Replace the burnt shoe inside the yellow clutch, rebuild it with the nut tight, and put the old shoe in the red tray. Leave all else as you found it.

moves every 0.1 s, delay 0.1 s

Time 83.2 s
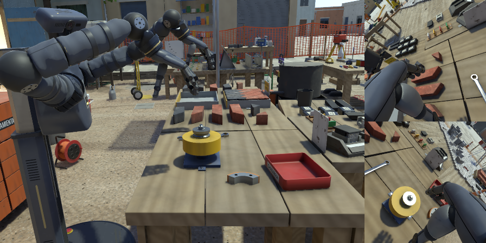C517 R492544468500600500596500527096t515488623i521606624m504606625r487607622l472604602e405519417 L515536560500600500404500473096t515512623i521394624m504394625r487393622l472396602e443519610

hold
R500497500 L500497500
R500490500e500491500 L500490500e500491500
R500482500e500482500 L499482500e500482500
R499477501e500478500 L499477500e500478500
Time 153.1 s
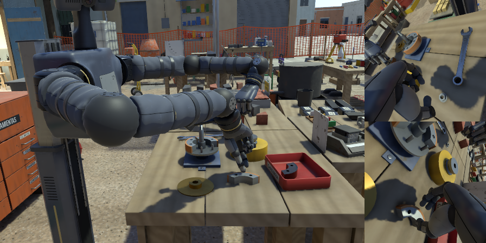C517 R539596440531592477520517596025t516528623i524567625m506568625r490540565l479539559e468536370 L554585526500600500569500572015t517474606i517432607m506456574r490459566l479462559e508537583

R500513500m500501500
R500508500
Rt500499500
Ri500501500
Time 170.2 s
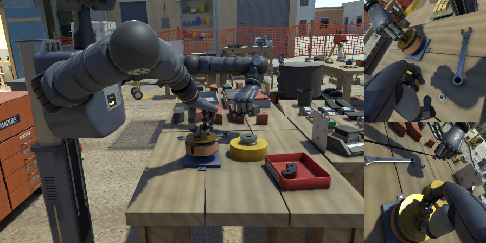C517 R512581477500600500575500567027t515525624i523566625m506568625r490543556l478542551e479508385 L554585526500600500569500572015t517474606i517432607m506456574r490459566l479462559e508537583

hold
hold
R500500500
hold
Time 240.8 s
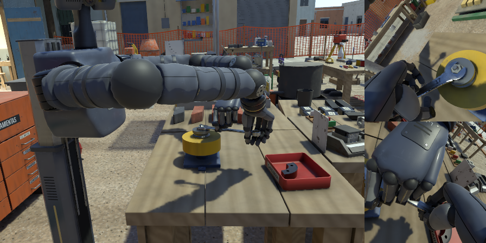C517 R547581454489599509555499584000t517544622i522553627m504548624r488545621l472549609e479523380 L529577467500600494553505584016t517475607i517431608m506457574r490460566l478461560e515534561

R501502503500496499500t501510496i498489496 L500502499501499502500i500505500
Li501505500
Li501505500
Ri498491497 Lt501498500i501505500
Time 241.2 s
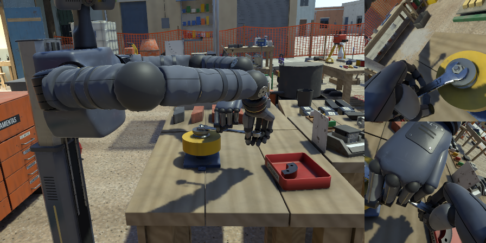C517 R547581455489599508552499586000t517543623i522552626m505547624r488545621l472549609e480524381 L529578466498600496552505585008t517470607i518438608m506457574r490460566l478461560e516534560

Lt501497500i500500499
Rt502512496i499492497 Lt500499499i500501499
L500500501t500498498i500504498m500500499r500500499l501500499
Lt500496497i501507497m500500497r500500497l501500497
Lt501494497i502508496
Lm500500497r500500497l501500497
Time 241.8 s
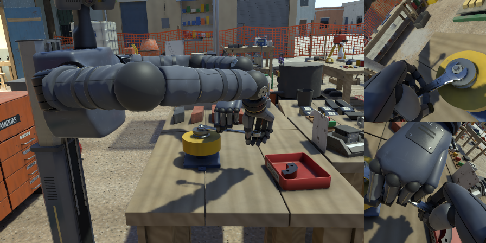C517 R547581455489599508551499586000t517543623i522553626m505547624r488545621l472549609e480524381 L529578466498600496552505585005t517468606i518440608m506457572r490460565l479461558e515534560

Li501508497m500500497r500500497l501499497
Lm500500497r500500497
Rt501509497i499493498 Lt500495498m500500497r500500497l500500498
Rt500503499i500498499m500499500 L500500500m500500497r500500497l500500498
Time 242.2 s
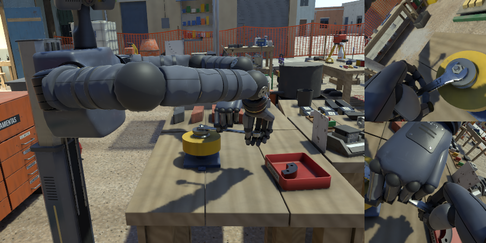C517 R547582455489599508551499586000t517543623i522553626m505547624r488545621l472549609e480524381 L529578467498600496552505585004t518467606i518440608m506456568r490460561l479460554e515534560

Rt500499500i500501500m500501500r500501500l500501500
Rt500498500i500502500m500503500r500503500l500503500 Lm500500497r500499498l500499498
Rt500497500i500507502m500504500r500504500l500504500
Rt500497500i500508501m500505500r500505500l500505500
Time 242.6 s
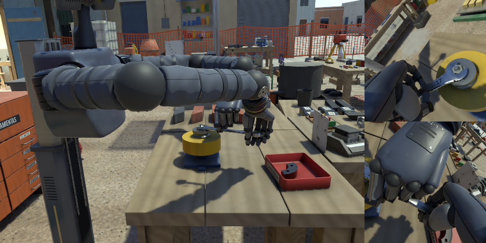C517 R547582455489599508551499586000t517540623i522554627m505549624r488547621l472551609e480524381 L529578466498600496552505585004t518467606i518440608m506456565r490460558l479460552e516534560

Rt499486501i500515499m500515501r499519502l500514500 Lm500499498r500499499l500499499
Rt499478501i500522496m500520501r500523502l500519500 Lt500498499i501505497m500499499
Rt499476501i499522496m500521501r500521500l500523500 Lt500499499m500499501r499499500l500500501
Rt499486500i500514499m500515501r501511499 Lm500500503r499499502l500500502
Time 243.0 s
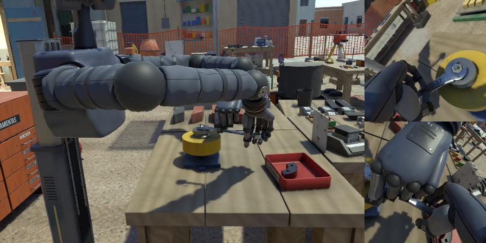C517 R547581455489599508551499586032t516523624i521572625m504567625r487568623l472568610e480524381 L529578467498600496552505585005t518467606i518440608m506456563r490459557l478459551e515534560

Ri500504501m500510500r500510499l501510500
hold
Lm500500502r500501501l501501501
Rl500501500
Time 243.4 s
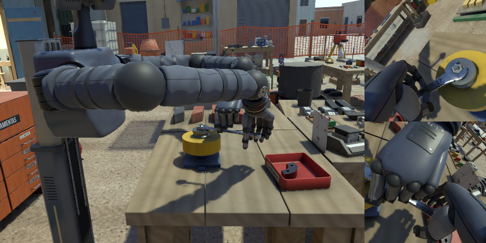C517 R547581455489599508551499586052t515513624i521581625m504580625r487580622l473582610e480524381 L529578467498600496552505585005t518467606i518440608m506456566r490458559l478459553e515534560

R500498499
R501487498
R502474497500501500500
R502466496e498483501
R504464494499501500500e498481502
